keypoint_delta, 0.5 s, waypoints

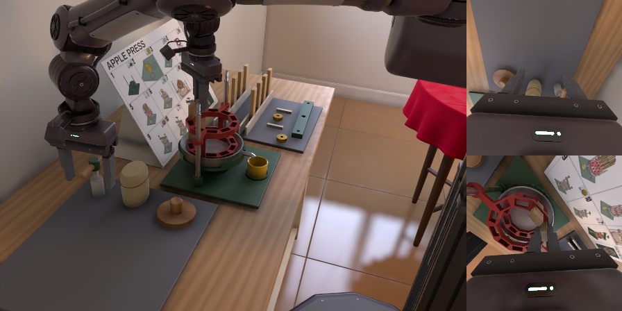R -57 496 994, 0 100 0, -59 0 81, 11. L -250 509 683, 0 100 0, -97 0 24, 74. Base. Camera 663, 3 55 84, 100 -5 0

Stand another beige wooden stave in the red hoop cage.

R500501500507500489491500510 L500501500499499501499499500 B500500500
